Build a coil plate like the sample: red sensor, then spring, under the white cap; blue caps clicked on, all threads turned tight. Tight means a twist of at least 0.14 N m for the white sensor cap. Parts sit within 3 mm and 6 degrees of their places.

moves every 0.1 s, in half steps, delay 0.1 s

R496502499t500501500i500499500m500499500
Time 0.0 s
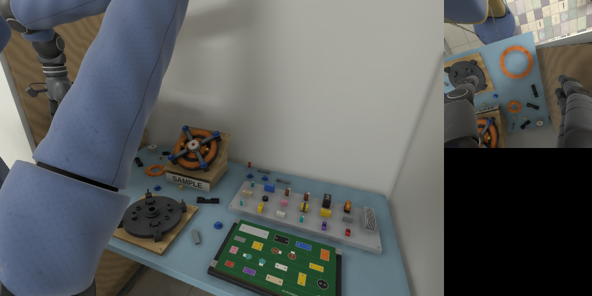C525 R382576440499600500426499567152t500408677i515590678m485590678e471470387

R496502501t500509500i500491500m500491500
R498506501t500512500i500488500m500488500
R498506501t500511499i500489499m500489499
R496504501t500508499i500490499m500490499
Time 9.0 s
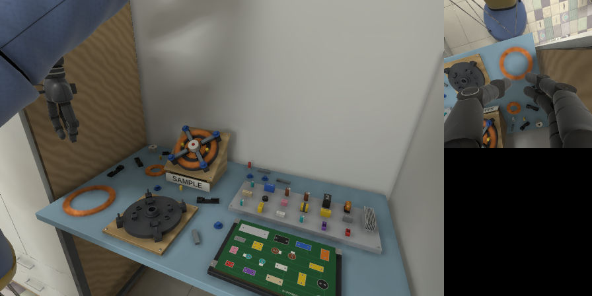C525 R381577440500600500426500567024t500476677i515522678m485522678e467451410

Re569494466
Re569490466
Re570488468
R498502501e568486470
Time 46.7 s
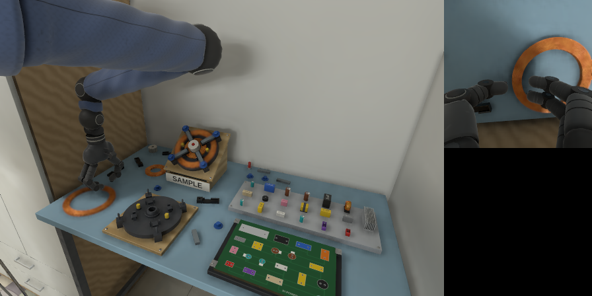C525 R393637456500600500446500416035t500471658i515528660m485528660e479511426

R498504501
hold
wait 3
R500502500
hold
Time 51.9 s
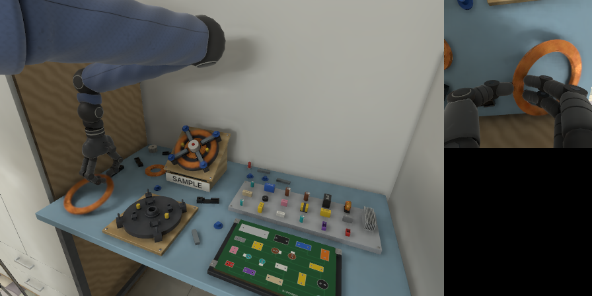C525 R394629455500600500446500416016t500481657i515519662m485520662e481506426

R498502501
R500500500
R504490499
R513480494496500501500
R539472485493498504500t500514494i500481487m500481487e594466430
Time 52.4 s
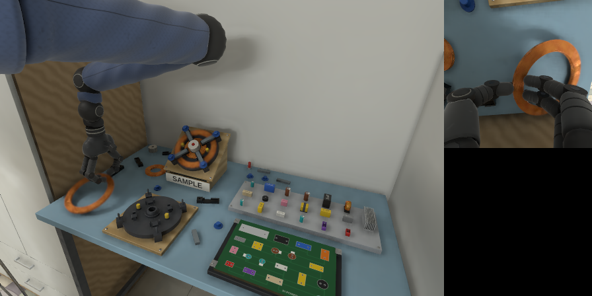C525 R395628455500600500446500416016t500481657i515519662m485520662e481505426

R568468475491494505500
R588470467490494507500
R595474463488494508500
R597478462487492506500
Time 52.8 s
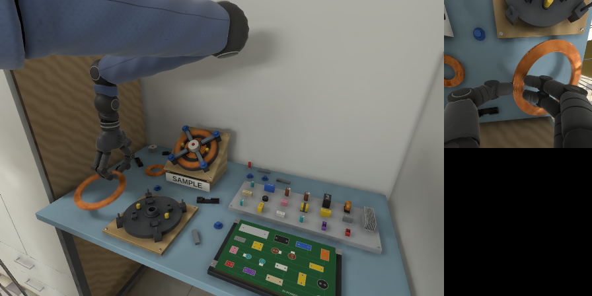C525 R411621449496600495449494414016t500481657i515519662m485519662e494499417

R597482462485492506500
R597488462485492506500e598430385
R600492463487492506500e590428385
R598494466487492504500e589464381
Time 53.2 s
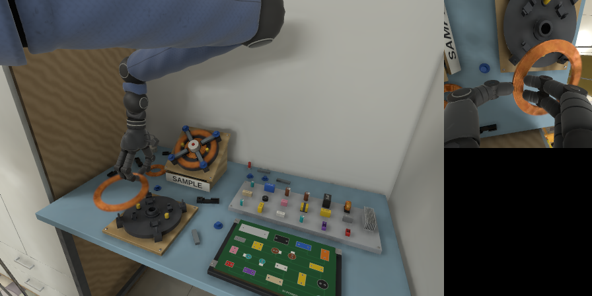C525 R433618440493599486456484412016t500481657i515519662m485519662e509491402

R597506462485494504500e583488383
R584522468487494504500t500513495e571500397
R564532478490494503500
R534540488
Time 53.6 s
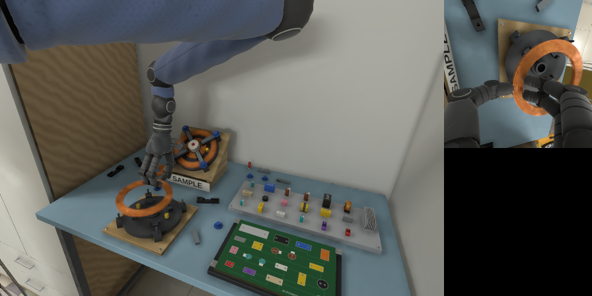C525 R452621432490597477461475411016t500480657i515519662m485519662e519486389

R510538497
R498532501
R496520501
hold
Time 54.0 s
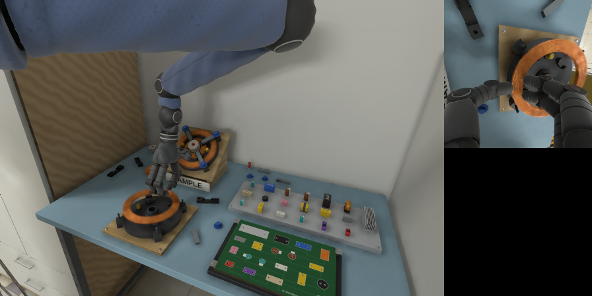C525 R455628431490597476462474411016t500480658i515518662m485519661e520491387

R498502501
hold
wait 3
R496498501
hold
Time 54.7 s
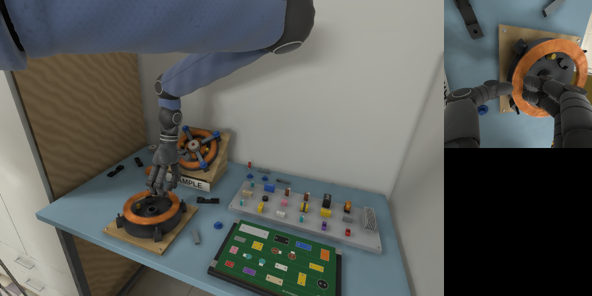C525 R455629431490597476462474411016t500480658i515518661m485518661e520492387

hold
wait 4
R498500501504500499500
R497502497513500494500
R497504497515500494500e546494427
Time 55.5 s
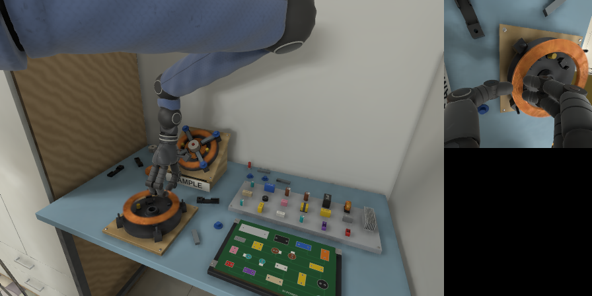C525 R455629431491597479461477411016t500480659i515518661m485518661e520492387

R496508499
R496510501502500499500i500482487m500482487
R496514501
R498510501
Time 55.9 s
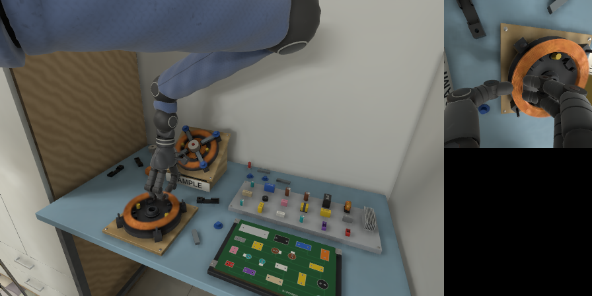C525 R455631431494599485461484409016t500480659i515518661m485518661e521492385

R498508499
hold
R496504499496500501500
R496506501
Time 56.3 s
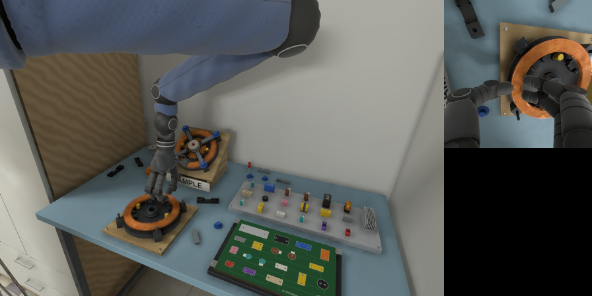C525 R455632431494599485461484409016t500479659i515517661m485518661e521493385

R496508501494500502500
R498506501494500502500
R499504502
hold
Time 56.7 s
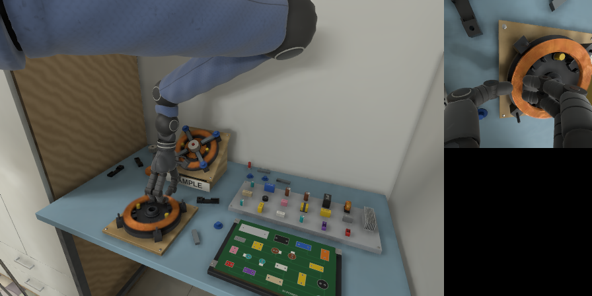C525 R455634431493598483461481410016t500479659i515517661m485518661e521494386

hold
hold
R498500501t500508497i500490494m500490494
Rt500501500i500499500m500499500
Rt500498500i500501500m500501500
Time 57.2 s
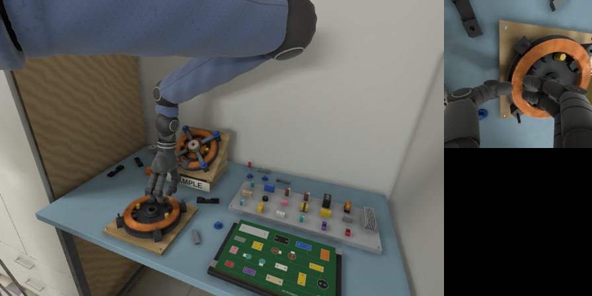C525 R455634431493598483461481410016t500479659i515518661m485518661e521494386

Rt500497500i500503500m500503500
Rt500496500i500505500m500505500
Rt500495500i500507500m500507500
Rm500505499
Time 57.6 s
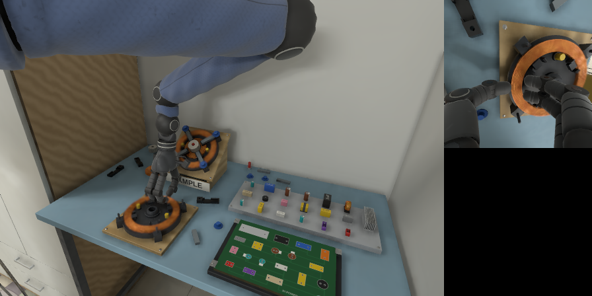C525 R455634431492598482461481410023t500476659i515521661m485521661e520494386

Rt500498499i500503499
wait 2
R496498501
R496490501
R498482501
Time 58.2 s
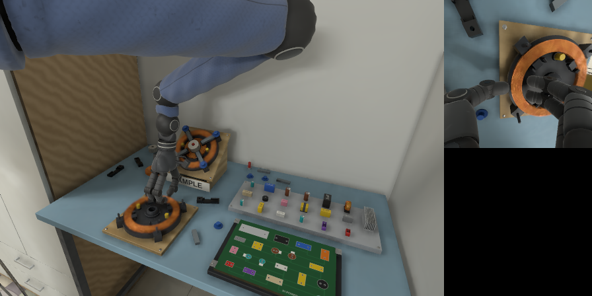C525 R455634431492598482461481410030t500473658i515525660m485525660e520494386

R498476501
R498476501
R496482499
R496490499
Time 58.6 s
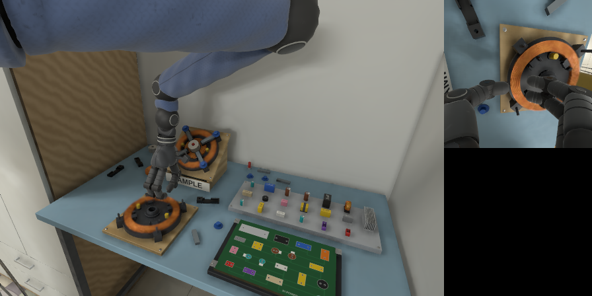C525 R455629431493598482461481410030t500473658i515525660m485525660e521491385

hold
hold
hold
R495494505t500498500i500502500m500502500
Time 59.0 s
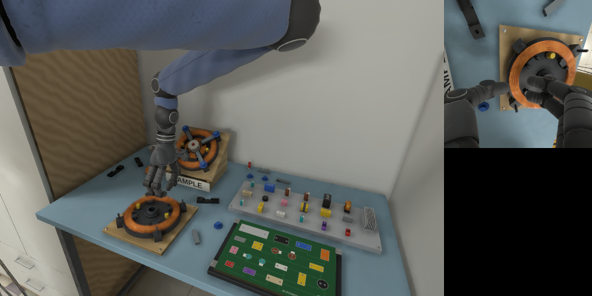C525 R455627431492598482461481410030t500473658i515525660m485525660e521490385

R491486511502500499500
R470484525504500499500e518486468
R447490540505500496500
R428498554505500496500
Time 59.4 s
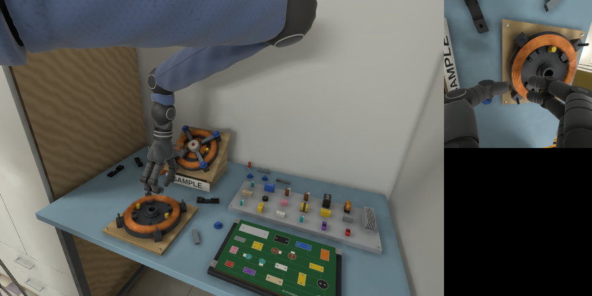C525 R451625434493598484461483410033t500471658i515527660m485527660e520489387

R419506558507500496500
R419512565507500496500
R428514570510498497500
R448516581510498497500e494510508
